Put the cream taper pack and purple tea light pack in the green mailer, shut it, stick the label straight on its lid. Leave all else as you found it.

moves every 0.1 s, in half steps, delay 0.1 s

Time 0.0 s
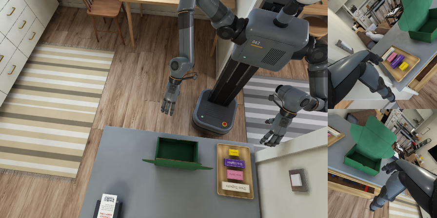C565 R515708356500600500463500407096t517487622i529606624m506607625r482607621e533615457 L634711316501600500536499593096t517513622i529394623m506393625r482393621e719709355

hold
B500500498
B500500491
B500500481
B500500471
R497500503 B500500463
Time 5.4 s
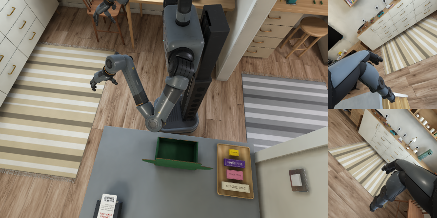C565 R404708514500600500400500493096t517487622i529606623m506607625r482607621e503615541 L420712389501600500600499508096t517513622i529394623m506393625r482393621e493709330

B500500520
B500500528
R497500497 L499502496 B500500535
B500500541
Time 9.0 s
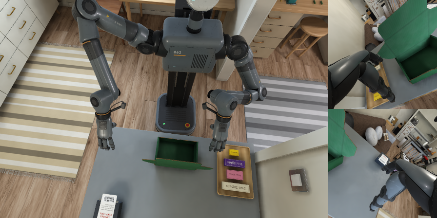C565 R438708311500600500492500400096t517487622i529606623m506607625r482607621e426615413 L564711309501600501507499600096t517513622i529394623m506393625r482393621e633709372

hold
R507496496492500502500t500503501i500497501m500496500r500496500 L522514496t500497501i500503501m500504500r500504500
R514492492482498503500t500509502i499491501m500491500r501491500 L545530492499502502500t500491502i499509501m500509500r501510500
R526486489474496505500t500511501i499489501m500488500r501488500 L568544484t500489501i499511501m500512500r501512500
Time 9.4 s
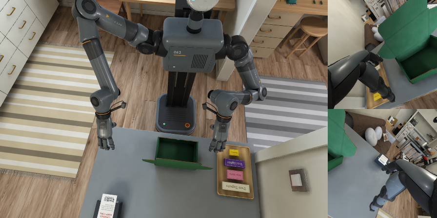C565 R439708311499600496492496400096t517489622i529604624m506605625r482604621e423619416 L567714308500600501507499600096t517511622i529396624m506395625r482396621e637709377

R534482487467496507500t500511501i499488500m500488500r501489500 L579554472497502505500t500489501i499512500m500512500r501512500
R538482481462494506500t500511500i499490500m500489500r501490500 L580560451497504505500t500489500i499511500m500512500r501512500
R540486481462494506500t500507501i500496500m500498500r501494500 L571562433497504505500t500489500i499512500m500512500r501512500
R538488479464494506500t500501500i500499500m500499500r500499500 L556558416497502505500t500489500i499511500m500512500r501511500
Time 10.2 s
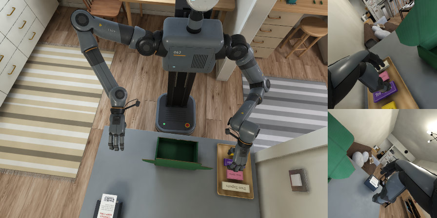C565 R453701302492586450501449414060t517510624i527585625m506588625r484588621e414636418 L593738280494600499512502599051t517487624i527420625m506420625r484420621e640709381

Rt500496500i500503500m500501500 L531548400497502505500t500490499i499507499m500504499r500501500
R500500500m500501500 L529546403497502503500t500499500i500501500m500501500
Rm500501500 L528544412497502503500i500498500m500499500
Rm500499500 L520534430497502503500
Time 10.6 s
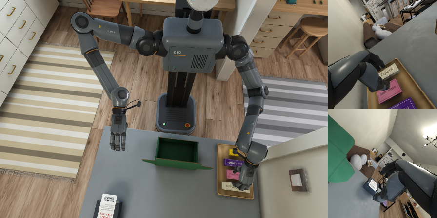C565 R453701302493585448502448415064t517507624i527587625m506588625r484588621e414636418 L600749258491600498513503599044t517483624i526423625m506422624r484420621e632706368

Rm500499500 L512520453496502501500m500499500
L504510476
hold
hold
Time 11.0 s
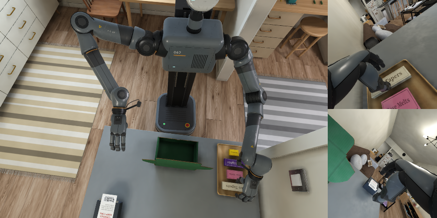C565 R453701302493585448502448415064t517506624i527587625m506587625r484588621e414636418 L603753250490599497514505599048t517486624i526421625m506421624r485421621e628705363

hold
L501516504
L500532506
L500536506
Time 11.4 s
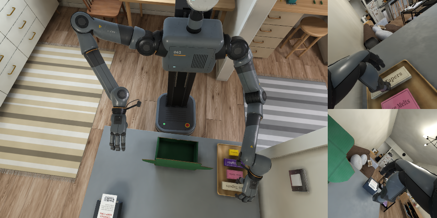C565 R453701302493585448502448415064t517506624i527587625m506587625r484588621e414636418 L603755250490599496514505599048t517486624i526421625m506421624r485421621e628706364

L501532502
L501530502
L498524501
L500514500
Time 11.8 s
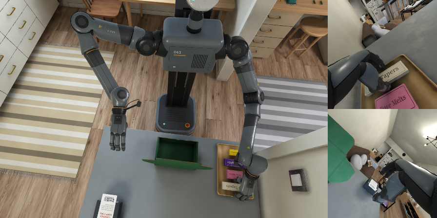C565 R453701302493585448502448415064t517506624i527587625m506587625r484588621e414636418 L603762251490599496514505599048t517486624i526421625m506421624r485421621e626708364

L500504500
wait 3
Lt499499499
Lt500494500i500505500m500505500r500505500
Lt500495500
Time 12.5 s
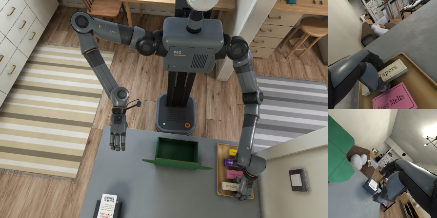C565 R453701302493585448502448415064t517506624i527587625m506587625r484588621e414636418 L603763251490599496514505599046t517485623i526422625m506422624r485422621e626708364

Lt500495500i500505500m500505500r500505500
Lt500496500i500505500m500505500r500505500
Lt500496500i500505500m500505500r500505500
Lt500501500i500501500m500499500r501506500
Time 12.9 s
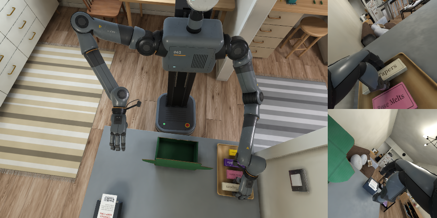C565 R453701302493585448502448415064t517506624i527587625m506587625r484588621e414636418 L603763251490599496514505599037t517482624i526428625m506428625r485428621e626708364

Lt500496499i500501499m500499499r500504500
Lt500491498i500503499m500501499r500501500
Lt501487498i500505499m500503499r500502499
Lt500489498
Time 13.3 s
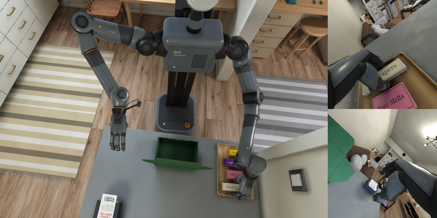C565 R453701302493585448502448415064t517506624i527587625m506587625r484588621e414636418 L603763251490599496514505599036t517481623i526428624m506428624r485429621e626708364

L500484500i500506499r500502499
L500458500
L494436516
L482428546r500501500e541498535
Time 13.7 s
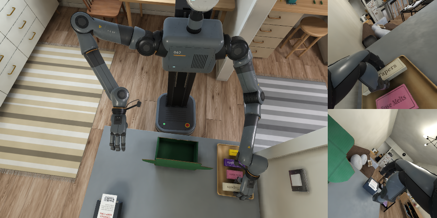C565 R453701301493585448502448415064t517506624i527587625m506587625r484588621e414636418 L602756252490599496514505599036t517480623i526428624m506428624r485429621e629707365

L472436572e545506552
L466454590500498500500e540512562
L462466595
L460470596
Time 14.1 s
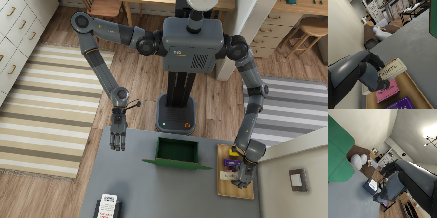C565 R453700302493585448502448415064t517506624i527587625m506587625r484588621e414636418 L595744270490599495513506599036t517480623i526428624m506428624r485429621e638709379

L455472593
L446474589
L429478575
L412484557
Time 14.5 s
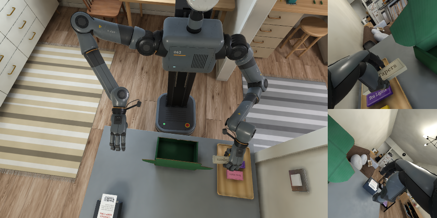C565 R454700302493585448502448415064t517506624i527587625m506587625r484588621e414636418 L583739289490599495513506599036t517480623i526428624m506428624r485429621e640712389

L400492538
L394496523
L390496513
L389498512
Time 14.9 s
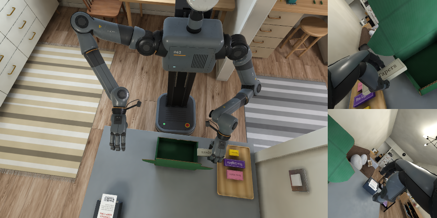C565 R453701302493585448502448415064t517506624i527587625m506587625r484588621e414636418 L561737295490599496513506599036t517480623i526428624m506428624r485429621e630718383

L392498513
L392498513e437510457
L394500512
L394506512
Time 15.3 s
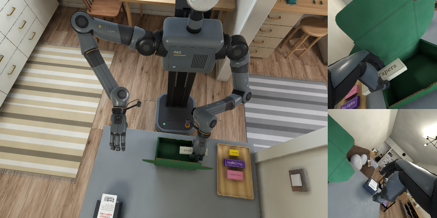C565 R453701302493585448502448415064t517506624i527587625m506587625r484588621e414636418 L537737298490599496513506599036t517480623i526428624m506428624r485429621e615721374

L407512509
L429514507
R502500499 L460512505
L486506502
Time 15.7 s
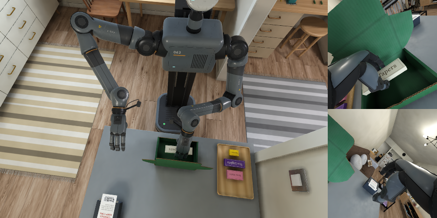C565 R453701302493585448502448415064t517506624i527587625m506587625r484588621e414636418 L521740300490599496513506599036t517480623i526428624m506428624r485429621e603721370

L500500500501500502500
hold
hold
R499500502 L499524498
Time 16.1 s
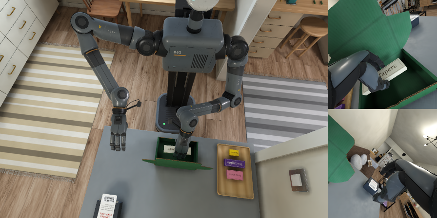C565 R454701302493585448502448415064t517506624i527587625m506587625r484588621e414636418 L521740300489599496513505599036t517480623i526428624m506428624r485429621e603721370

L501548496
R500500500 L503566497e509506512
L501572498
L502566499
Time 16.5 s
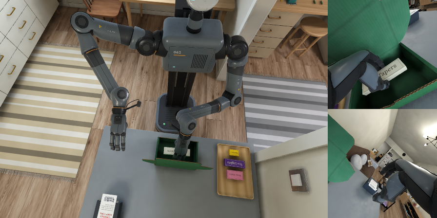C565 R453701302493585448502448415064t517506624i527587625m506587625r484588621e414636418 L521753299490599496513505599036t517480623i526428624m506428624r485429621e604723373

L500554500
L498538501
L498526501
L501512502
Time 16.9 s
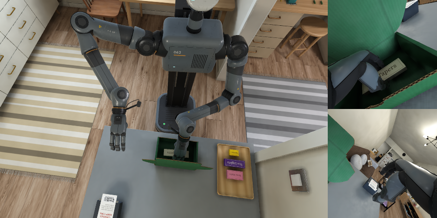C565 R453701302493585448502448415064t517506624i527587625m506587625r484588621e414636418 L521763299489599496513505599036t517480623i526428624m506428624r485429621e604724375

hold
L502500499
hold
Lt501492499i500504500m500502500
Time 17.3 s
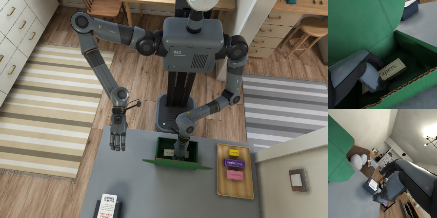C565 R453701302493585448502448415064t517506624i527587625m506587625r484588621e414636418 L521763299489599496513505599036t517480623i526428624m506428624r485429621e604724375

Lt500497500i500501500m500501500r500501500
Lt500501500i500499500m500499500r500499500
Lt500501500r500498500
Lt500502500i500498500m500498500r500498500
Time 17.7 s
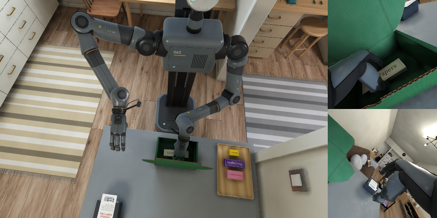C565 R453701302493585448502448415064t517506624i527587625m506587625r484588621e414636418 L521763299489599496513505599039t517482623i526426625m506427624r485428621e604724375

Lt500502500i500498500m500497500r500497500
Lt500504500i500496500m500496500r500496500
Lt500503500i500496500m500496500r499494500
Lm500497500
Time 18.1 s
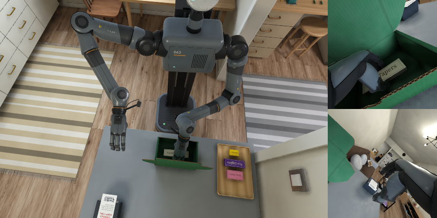C565 R453701302493585448502448415064t517506624i527587625m506587625r484588621e414636418 L521763299489599496513506599046t517485623i526423625m506423624r485423621e604724375

hold
Li500499500
hold
L500494500
L500472500
